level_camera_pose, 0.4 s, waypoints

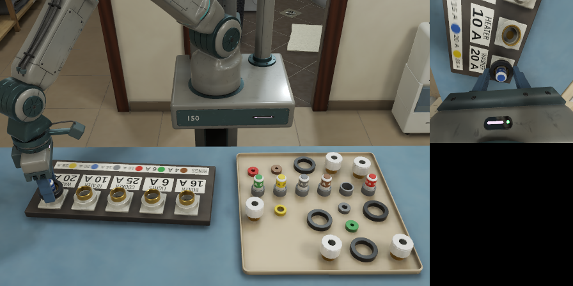R -361 649 642, -1 100 0, 25 0 -97, 51. Base. Camera 710, -1 64 77, 100 1 0
R410662410499600500525500403051 B500500500

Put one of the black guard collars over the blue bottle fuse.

R410664410499600500525500403066
